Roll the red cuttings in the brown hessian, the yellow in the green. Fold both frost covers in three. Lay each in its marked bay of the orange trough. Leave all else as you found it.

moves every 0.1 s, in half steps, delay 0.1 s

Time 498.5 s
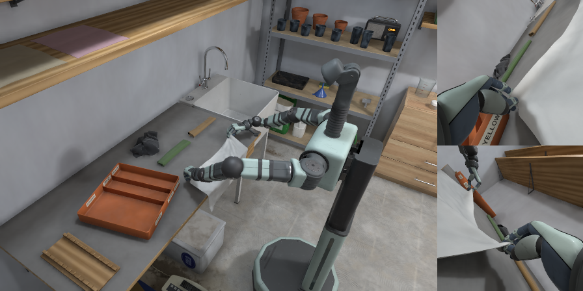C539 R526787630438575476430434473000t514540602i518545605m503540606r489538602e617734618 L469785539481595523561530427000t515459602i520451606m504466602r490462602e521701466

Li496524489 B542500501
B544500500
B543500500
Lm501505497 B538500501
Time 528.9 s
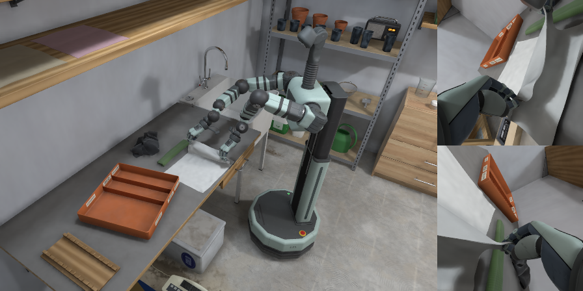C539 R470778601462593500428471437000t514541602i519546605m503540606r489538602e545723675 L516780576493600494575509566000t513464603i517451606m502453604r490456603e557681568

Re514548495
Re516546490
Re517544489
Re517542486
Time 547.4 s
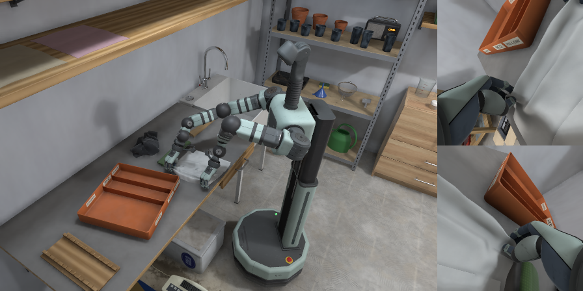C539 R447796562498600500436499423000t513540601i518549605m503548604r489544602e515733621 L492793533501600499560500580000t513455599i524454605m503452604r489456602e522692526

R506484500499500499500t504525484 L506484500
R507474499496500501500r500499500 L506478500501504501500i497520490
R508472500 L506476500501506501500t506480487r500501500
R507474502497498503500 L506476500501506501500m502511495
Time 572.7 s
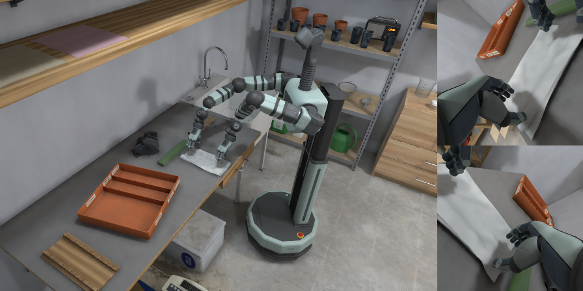C539 R476786601499600500451500413049t513509604i518570606m503570605r490569602e538713664 L513783578500600499566500575044t512489604i517432605m503432605r489432602e552683569

R504496499500502500500
Ri500499500
R503498500
L503498500
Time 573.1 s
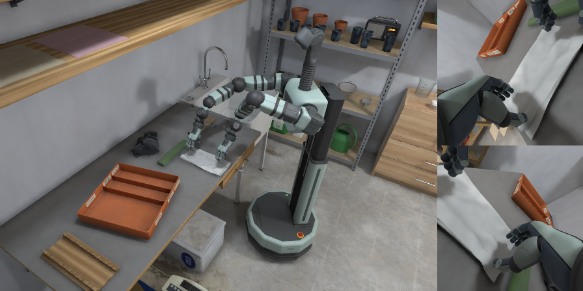C539 R476786601500600500449500414047t513509604i518569606m503569605r490570602e538713664 L513782578500600500565500576047t512491604i518431605m503431605r489430602e552683569

hold
hold
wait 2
R506498500
hold
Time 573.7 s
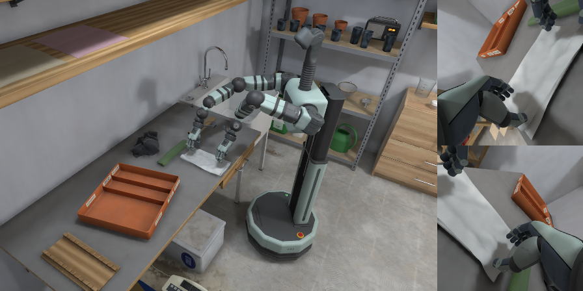C539 R476786601500600500450500414047t513509604i518569606m503569605r490570602e538713664 L513782578500600500565500576047t512491604i518431605m503431605r489430602e552683569

hold
hold
B503504500
B510514501
B518525501
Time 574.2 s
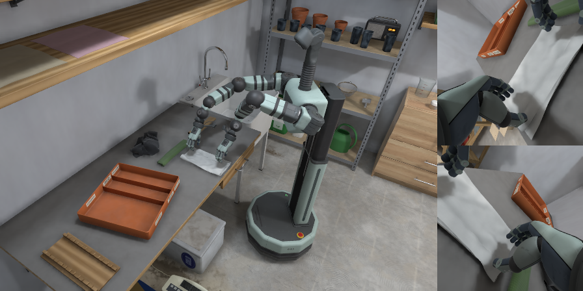C539 R476785601499600500450499414047t513509604i518569606m503569605r490570602e538713664 L513782578500600500565500576047t512491604i518431605m503431605r489430602e552683568

R499504490501500499500 B522532502
B521530502
B514520501
L508494509
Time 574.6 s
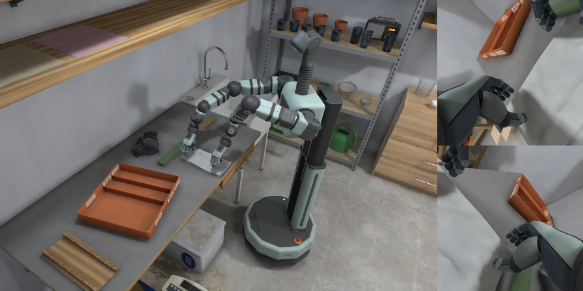C539 R468786586500600500450500413047t513509604i518569606m503569605r490570602e530713650 L505783563500600500564500577047t512491604i518431605m503431605r489430602e545683555

hold
hold
hold
hold
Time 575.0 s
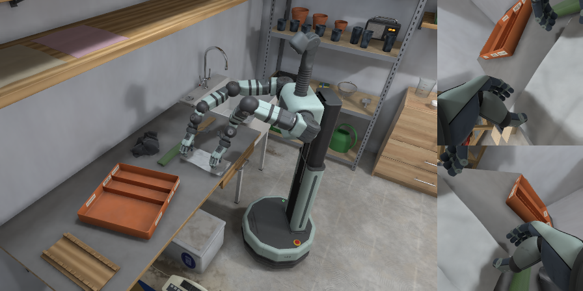C539 R468785587500600499450499414047t513509604i518569606m503569605r490570602e530713650 L506781565499600499565501576047t512491604i518431605m503431605r489430602e544683554

hold
hold
hold
hold
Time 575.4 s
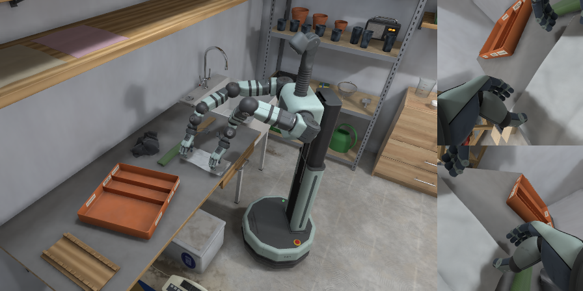C539 R467786585500600500450500413047t513509604i518569606m503569605r490570602e529713649 L504783562500600500564500577047t512491604i518431605m503431605r489430602e544683553

hold
R501502499 L499502496500498500500
R499508496500498500500 L494508491500496500500
R499512496500496500500 L492514489500494500500
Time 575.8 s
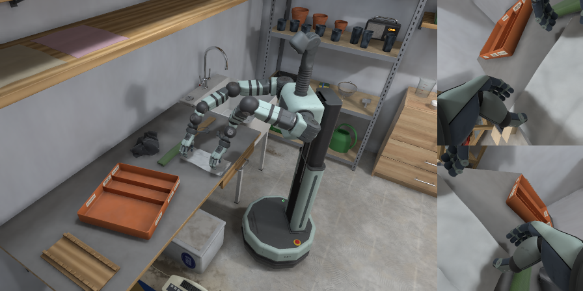C539 R468786586500600500450500414047t513509604i518569606m503569605r490570602e529713649 L504782563500600500564500577047t512491604i518431605m503431605r489430602e544683553

R500514497500496500500 L492516489500494500500
R501520499 L496520493500496500500
R504522499 L499524496
R504522499 L501526499
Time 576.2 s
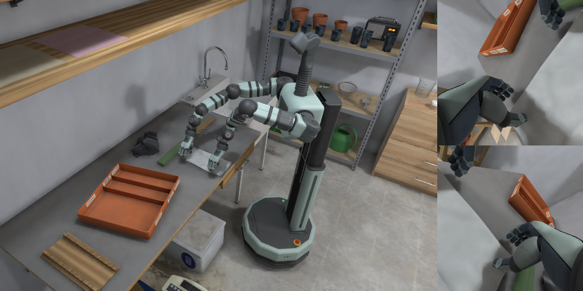C539 R467789585500600500452500412047t513509604i518569606m503569605r490570602e530715646 L502786561500600500561500579047t512491604i518431605m503431605r489430602e542687553

R503522500 L503524500
R504520501 L503518500
R504514501 L503512500
L503506500
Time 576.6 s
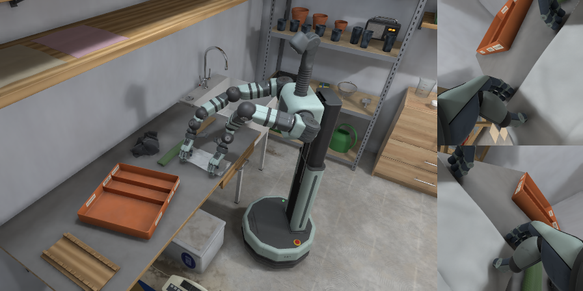C539 R467795585500600500452500412047t513509604i518569606m503569605r490570602e530719644 L502791560500600500561500579047t512491604i518431605m503431605r489430602e542691554

hold
hold
hold
R504502501 L501502499
R503504500
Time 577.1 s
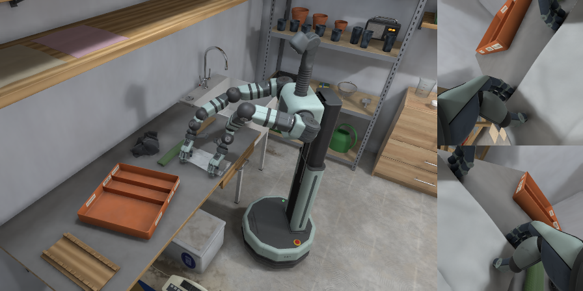C539 R467796585500600500452500412047t513509604i518569606m503569605r490570602e530719643 L502793560500600500561500579047t512491604i518431605m503431605r489430602e541692555

R504504499 L503504500
R506506500 Lt501499500
R504506501
hold
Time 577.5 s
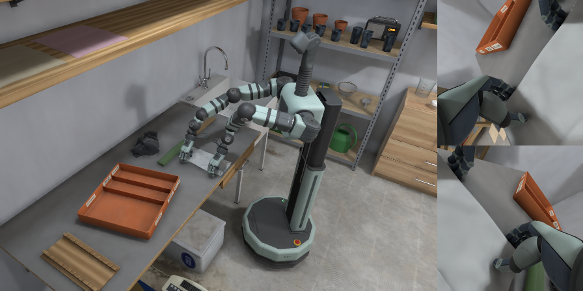C539 R467796585500600500452500412047t512509604i518569606m503569605r490570602e531720642 L502793560500600500561500579047t512491604i518431605m503431605r489430602e541692555

hold
Rt500502500i500498500m500498500r500498500 Lt500498500i500502500m500502500r500502500
R504506501t500504500m500499500r500495500 L503502500t500496500m500501500r500505500
R506506503t501512499i500494499m500497499r500494500 L504502501t501489499i500506499m500503499r500506500
R507504504t500503500i500498500m500497500r500498500 L503502503t500497500i500502500m500503500r500502500
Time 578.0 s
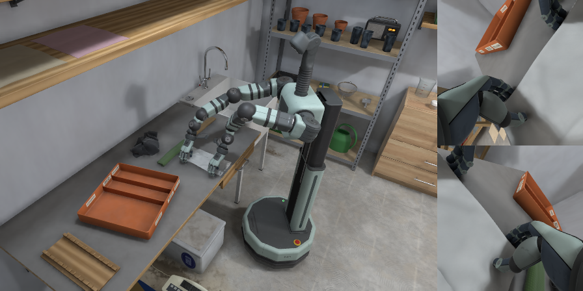C539 R467796585500600500452500412045t513510604i517567605m503568605r490567602e531720642 L503793561500600500561500579044t513489604i517433605m503432605r489433602e541692555

R507504504t500506500i500497500m500498500r500497500 L503502503t501491500i500505500r500503500
Rt501517498i500491499m500495500r500495500 L503502503t502477495i500512498m500507499r500505500
R506504503t500502500i500497500m500498500r500496500 Lt504464488i500520495m500511497
R506504503t500499500i500498500m500496500 L503504500t504465486i500520494m500512497r500506500
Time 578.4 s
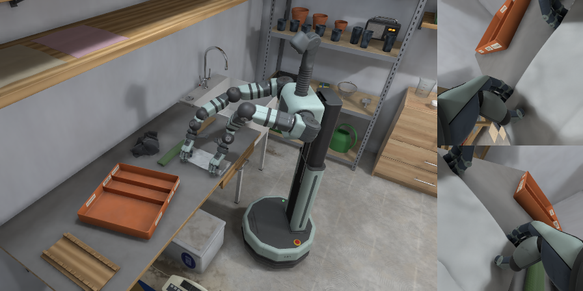C539 R467796586500600500452500412032t513517604i517560605m503564605r490562603e530719644 L503793562500600500561500579023t513476603i517442604m503438605r489438602e541692555

R504504501t501512498i500494499m500496500r500496500 L503500503t502481492m500510498r500507500
R507504504t503526492i500485496m500492498r500495500 L504498504t501495499i499508498m500506500r500507500
Rt504536486i499480494m500490497 L506500503t500500501i499506499m500503500r500506500
R506502506t503529486i499482494m500490497r500495500 L506502503t500503502i499505499m500503500r500505500
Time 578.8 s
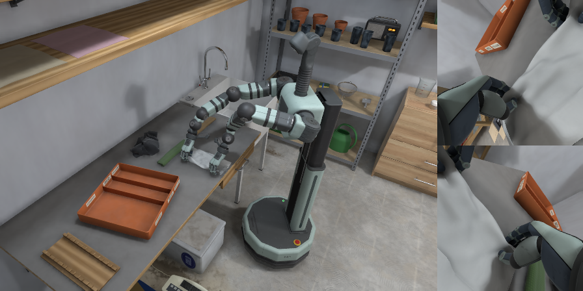C539 R468796586500600500452500412011t514531601i518553604m503558604r490558603e530719646 L503793562500600500561500579000t514460598i518448603m503447604r489446602e542693556

R506500506t502518491i499484494m500492498r500495500 L506502503t499504502i500505499m500502500r500504500
R506500506t502515492i500483494m501493498r500495500 L506504506t499503502i500504499
R507502504t502516492i500482493m501492498r500495500 Lt500500501i500505499m500502500r500502500
R506502506t502517491i501481493 L507502507t501491497i500509498m501504499
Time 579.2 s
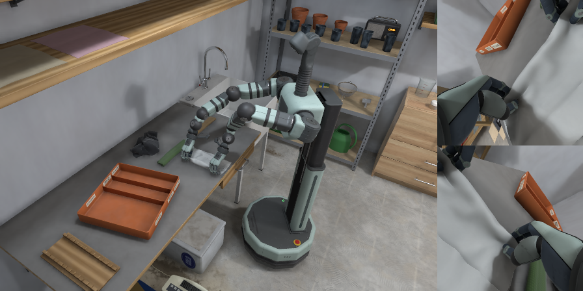C539 R468796587500600500452500412001t514539599i516553604m503553603r490552603e530719647 L503793562500600499561501580002t514464600i517449604m503448604r489450603e542693557

R506504506i500480493m500491498r500497499 L507504507t502485493i499513496m501506498r500502500
R507504507t503519490i500479492m500491497r500497499 L507504507t503479488i499518493m501509497
R507506507t502520489i499479491m500490496 L507504507501500499500t503479488r500502500
R504506510i502478490m500490496r500497500 L507504507t503478487i500519492m500509496r500502499
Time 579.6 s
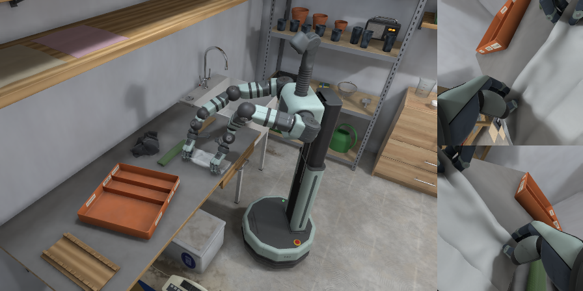C539 R469796587500600499452499412000t513539600i515552605m503552604r490549602e530719649 L504793563499600499561501580000t514462601i517450604m504450604r489452603e542693557

R504506510t504521488i502477491r500497500 L507504507t503477486m500510496r500503499
R504506510 Li501520492
R506506509r500498500 L507504504r500502500
R507506507t502522487i500476490m501490496r500498500 Lt504477486i503521491
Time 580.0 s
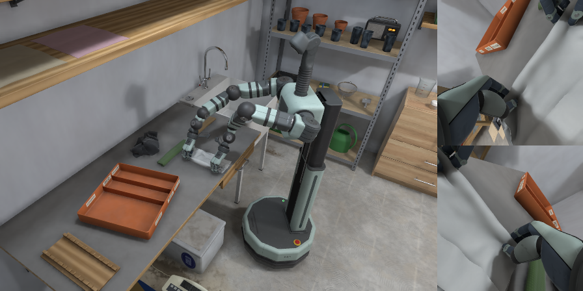C539 R469796589500600499452499412000t515540600i518552606m503551604r489547602e530719650 L504793564499600499560501580000t513461601i513450605m503451604r489454602e542693558

Ri499476489r500498500 L506504503t504476486m500510496r500502500
Rm501490496
R504506504t503523486i500475489m501490496r500498499 Li499522490
L501504504t502475485m501511495r500501500
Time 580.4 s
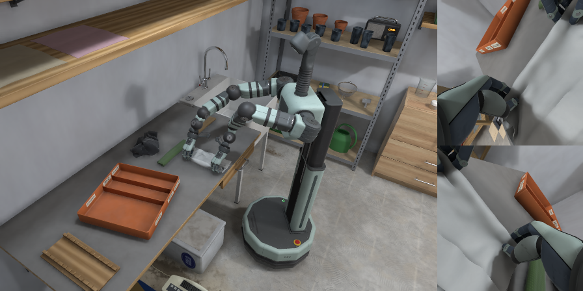C539 R469796589500600499452499412000t515540600i517552606m503550605r489546603e530719650 L505793564500600499560501580000t516461601i519450605m502452605r489456602e542693558

Rm501489495 Li498523490m502510495r500501500
Rr500498500
Lr500501500
Lt501475484i499524489m501509496r500501500
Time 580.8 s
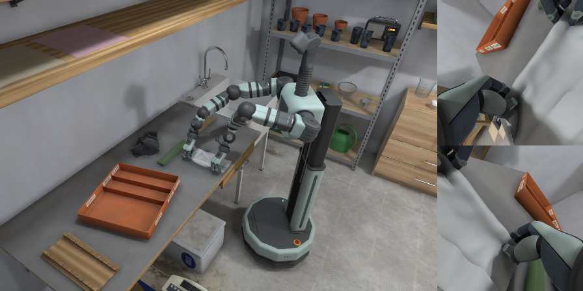C539 R469796589500600499452499412000t516539601i518552606m502550605r489544602e530719650 L505793564500600500560501580000t517461601i517450606m504455604r489457602e542693558

Ri498475488
hold
Lr500501500
Lt500474484
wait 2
Li499525489m500508496
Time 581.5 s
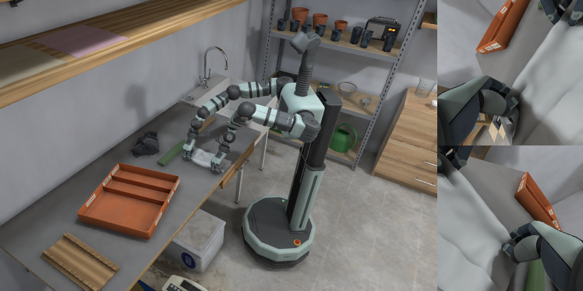C539 R469796589500600499452499412000t516539601i519552606m502550605r489544602e530719650 L505793565500600500560501580000t518460601i517449606m504456604r489458602e542693558

Lr500501500
Lt500474483i499526488
Lm501507496
Lt500473483r500501500
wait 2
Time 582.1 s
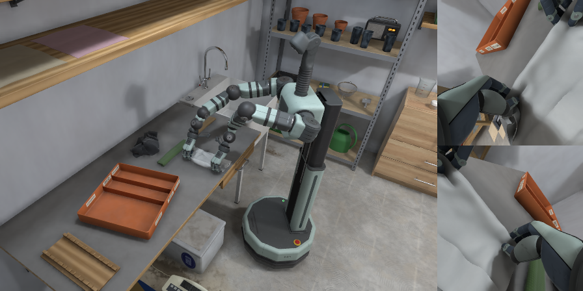C539 R469796589500600499452499412000t516539601i519552606m502550605r489544602e530719650 L505793565499600500561501580000t518460602i517450606m504458604r489460602e542693558

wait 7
R506498503 L503500500
R506492503 L503492500
R504482501t501524485 L503482500
R504474501 L504474499
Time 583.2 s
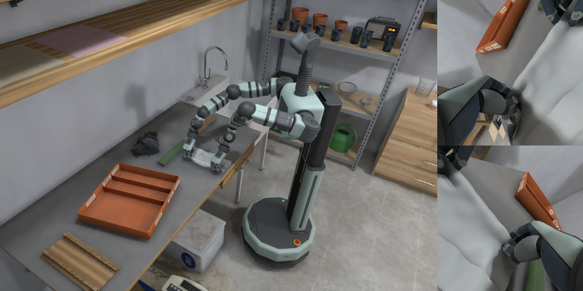C539 R469796589500600500452500412000t516539601i519552606m502549605r489544602e530718651 L505792565500600500561500580000t519460602i517449606m504458603r489460602e542692558

R506468500t501524485 L504470499
R504468499 L501468499
R504468501 L501470501
R506470506 L504472504
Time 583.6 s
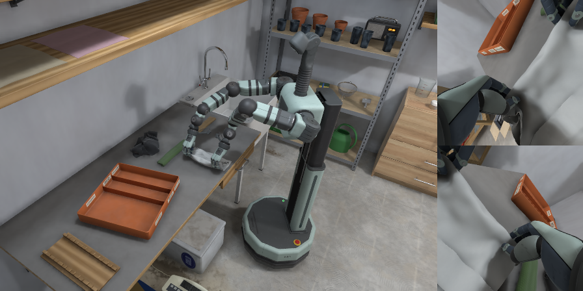C539 R469790589500600500452500412000t516539601i519551606m502549605r489543602e530714653 L505786565500600500561500580000t519460602i517449606m504458603r489460602e543687557

R506470509 L507472507
R508472511 L508472509
R508472511 L510474510
R508474511 L510476510
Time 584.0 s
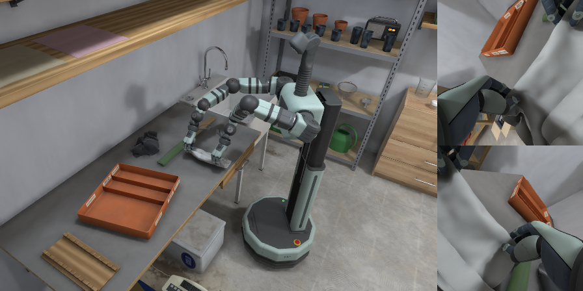C539 R470783592500600500452500412000t516539601i519551606m502549605r489543602e530710658 L506779567500600500561500580000t519460602i517449606m504458603r489460602e545681557

R508480511 L507482510
R506486509 L507488507
L506492503
hold
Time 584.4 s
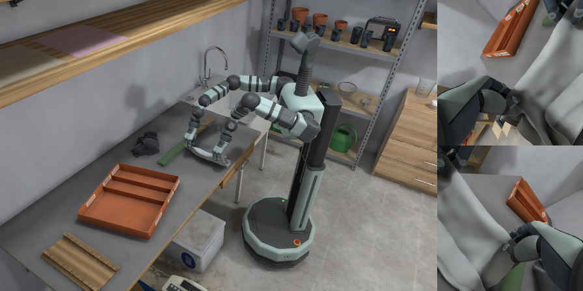C539 R471779594500600500452500412000t516539601i519551606m502549605r489543602e530708661 L507776569500600500561500580000t519460602i517449606m504458603r489460602e546680557

R504498499
hold
R503498500
hold
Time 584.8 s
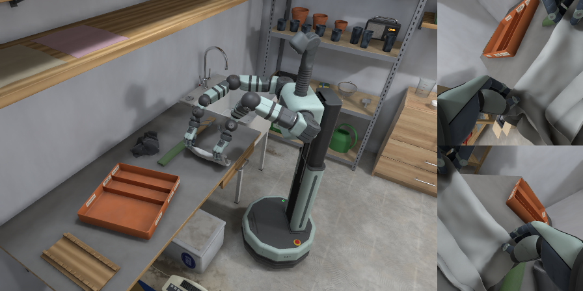C539 R471779594500600500452500412000t516539601i519551606m502549605r489543602e530708661 L507776569500600500561500580000t519460602i517449606m504458603r489460602e546679557

hold
hold
R501500499
L503500497
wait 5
R506490503 L503492503
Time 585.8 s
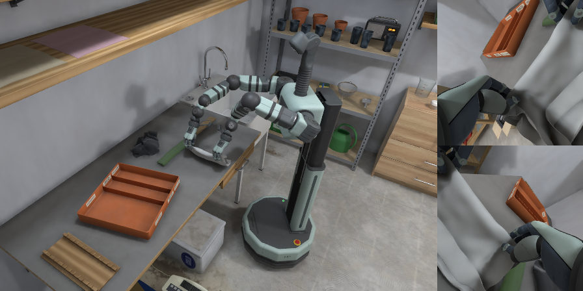C539 R471780594500600500452500412000t516539601i519551606m502549605r489543602e530708660 L507776569500600500561500580000t519460602i517449606m504458603r489460602e546679557

R507480507 L507482507
R510470513 L511472511
R512464516 L512464516
R514462517e504488521 L511462517
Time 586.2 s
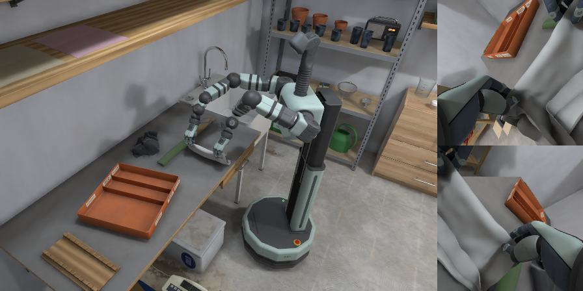C539 R472775596500600500452500412000t516539601i519551606m502549605r489543602e531705663 L508772571500600500561500580000t519460602i517449606m504458603r489460602e547677558

R511460517 L512462516
R511462517 L513462513e521470519
R511462514 L513464513e524470522
R510468513 L510470510e515482513
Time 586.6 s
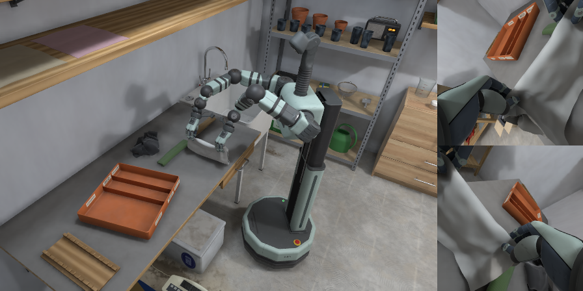C539 R474767600500600500452500412000t516539601i519551606m502549605r489543602e532702669 L511764575500600500561500580000t519460602i517449606m504458603r489460602e550671560

R508478509 L508478509500500500500e507492504
R504488504 L504488501
hold
hold
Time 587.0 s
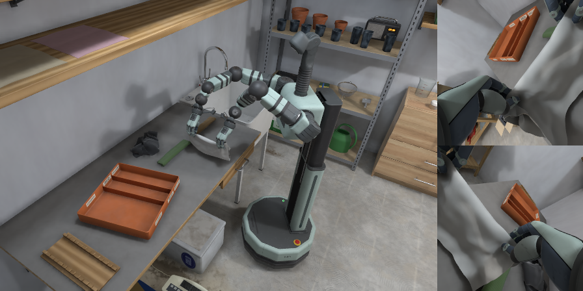C539 R475763602500600500452500412000t516539601i519551606m502549605r489543602e533699671 L512760576500600500561500579000t519460602i517449606m504458603r489460602e553667561

hold
hold
hold
hold
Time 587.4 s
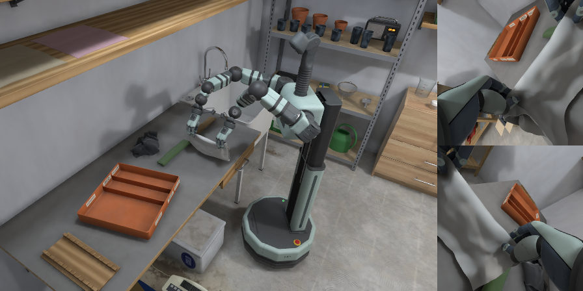C539 R475763602500600500452500412000t516539601i519551606m502549605r489543602e533699671 L512760576500600500561500580000t519460602i517449606m504458603r489460602e553667561

hold
hold
hold
hold
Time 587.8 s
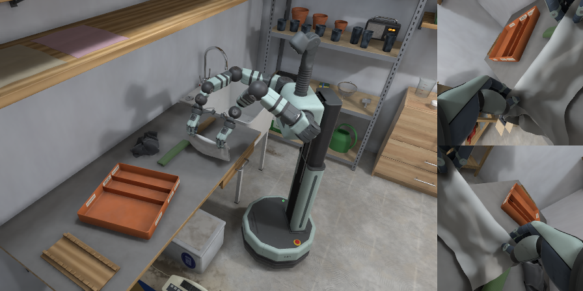C539 R475763602500600500452500412000t516539601i519551606m502549605r489543602e533699671 L512760576500600500561500580000t519460602i517449606m504458603r489460602e553667561

hold
hold
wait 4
B503504500
B510515500
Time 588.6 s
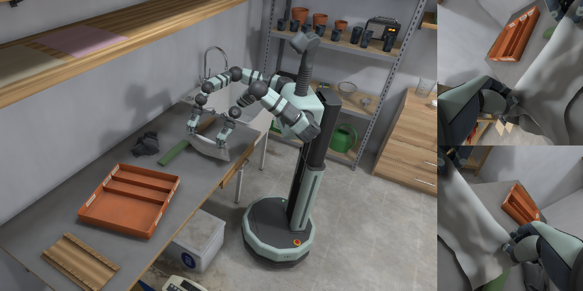C539 R475763602500600500452500412000t516539601i519551606m502549605r489543602e533699671 L511760576500600500561500580000t519460602i517449606m504458603r489460602e553667561

B520528500
B527538500
B529541501
L500500494 B525537501
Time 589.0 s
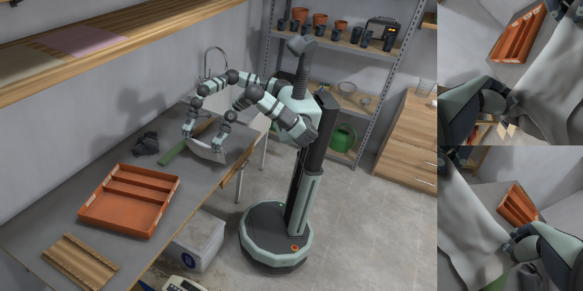C539 R465764585500600500452500412000t516539601i519551606m502549605r489543602e523699654 L502760559500600501561499580000t519460602i517449606m504458603r489460602e544667545

B518527500
L512492516 B509513499
hold
hold
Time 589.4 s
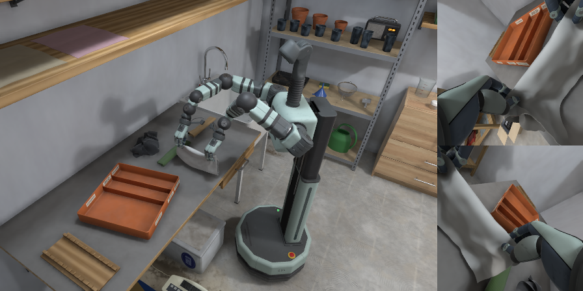C539 R461763576500600500452500412000t516539601i519551606m502549605r489543602e520699648 L498760551500600501561499580000t519460602i517449606m504458603r489460602e540667537

hold
hold
hold
hold
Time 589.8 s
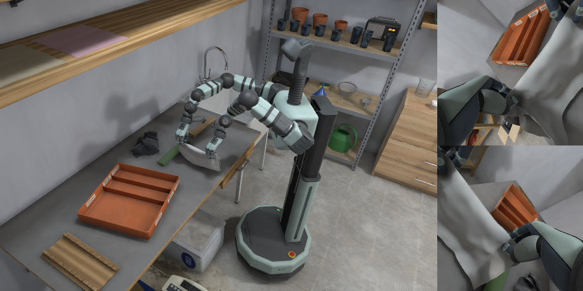C539 R462763579500600500452500412000t516539601i519551606m502549605r489543602e520699648 L498760553500600500561500579000t519460602i517449606m504458603r489460602e540667538

hold
hold
hold
hold
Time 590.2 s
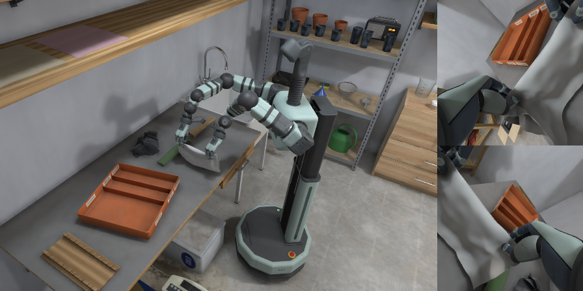C539 R462763578500600500452500412000t516539601i519551606m502549605r489543602e520699648 L498760553500600500561500579000t519460602i517449606m504458603r489460602e540667538

hold
hold
hold
hold
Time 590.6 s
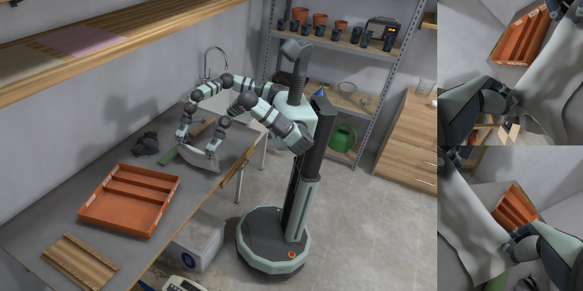C539 R461763578500600500452500412000t516539601i519551606m502549605r489543602e520699648 L498760553500600500561500580000t519460602i517449606m504458603r489460602e540667538

hold
hold
hold
hold
R499504493 L500504494
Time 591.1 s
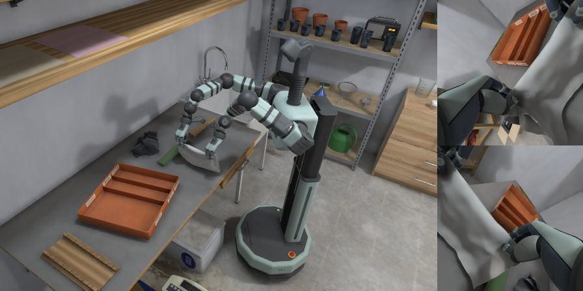C539 R461763578500600500452500412000t516539601i519551606m502549605r489543602e520699648 L498760553500600500561500580000t519460602i517449606m504458603r489460602e540667538

R496508487 L497510489
R493512482 L495514483
R490516476 L492518480
R489518474 L490520476
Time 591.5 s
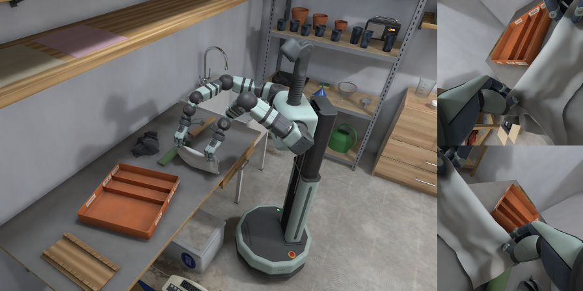C539 R460766575500600500452500412000t516539601i519551606m502549605r489543602e519700645 L497762551500600500561500580000t519460602i517449606m504458603r489460602e539668537

R489518474 L490520476
R488518473 L489518474499500501500
R488518473499500501500 L489518474
R488518473497500503500 L488518473497500503500
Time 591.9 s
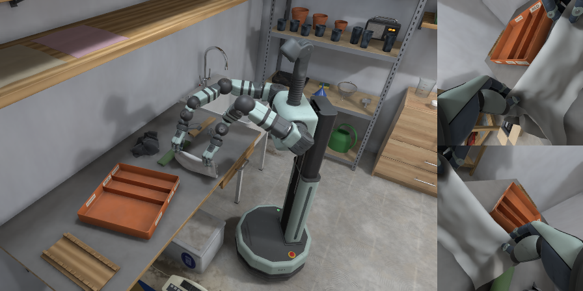C539 R457770570500600500452500412000t516539601i519551606m502549605r489543602e517702638 L494767545500600499561501580000t519460602i517449606m504458603r489460602e536671535

R488518473497500503500 L488518473497500503500
R488518476497500503500 L489520474497500503500
R489520477496500504500 L490520476497500503500
R490524479496500504500 L490524479496500504500
